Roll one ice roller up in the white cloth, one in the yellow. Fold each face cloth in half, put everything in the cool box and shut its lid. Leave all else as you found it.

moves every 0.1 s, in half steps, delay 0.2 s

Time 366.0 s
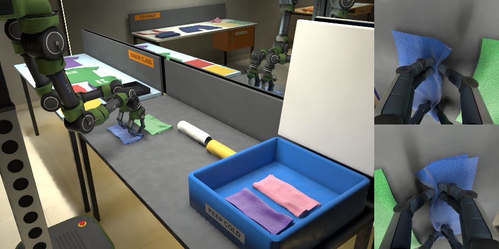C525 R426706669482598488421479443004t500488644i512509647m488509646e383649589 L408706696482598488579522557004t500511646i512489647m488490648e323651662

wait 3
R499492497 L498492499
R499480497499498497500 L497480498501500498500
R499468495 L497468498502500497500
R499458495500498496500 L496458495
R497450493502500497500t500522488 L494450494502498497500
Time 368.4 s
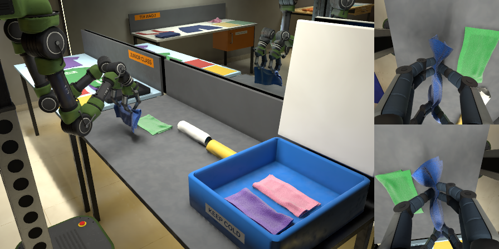C525 R427666659495600496419494442002t500489644i512508646m488508646e381650584 L407666686495600496581506558002t500510645i512490647m488490647e322651660

R510436471502500497500 L510436471504500498500
R511438470502500497500 L511440470504500498500
R511442470502500497500 L511442470502500497500
R513444471502500497500 L510446471502500497500
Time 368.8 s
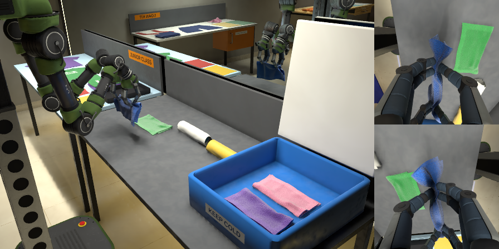C525 R429655655497600498419496442002t500489644i512507646m488508646e382650585 L409656682497600498581503559002t500510645i512490647m488490647e328650660

R514448473 L512448472
R513452475 L511452474
R512456477501500498500 L512456477501500498500
R512460477 L511460478
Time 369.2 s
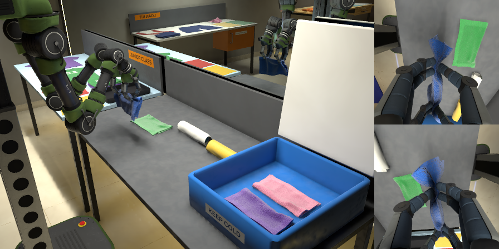C525 R431646651499600499419499441002t500489644i512507646m488508646e384649587 L411647677499600499581501559002t500510645i512490647m488490647e334648660

R510466480 L510466480501500498500
R505478484 L505476484
hold
hold
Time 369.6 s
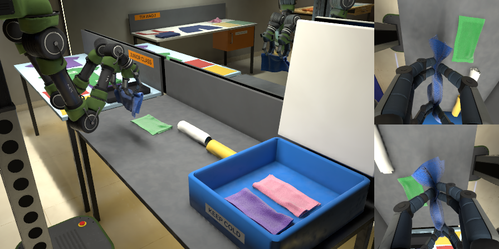C525 R433640647500600500419500441002t500489644i512507646m488508646e387648589 L414640674500600500581500559002t500510645i512490647m488490647e340647659

R498496499
hold
R498498499
hold
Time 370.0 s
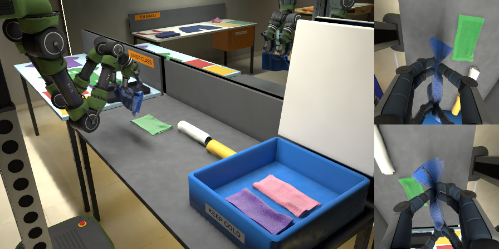C525 R434639646500600500419500441002t500489644i512507646m488508646e387648590 L414639673500600500581500559002t500510645i512490647m488490647e341646659

hold
L497498501
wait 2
R498494499502500497500 L497494501502500497500
R498488499503500495500 L496488500503500495500
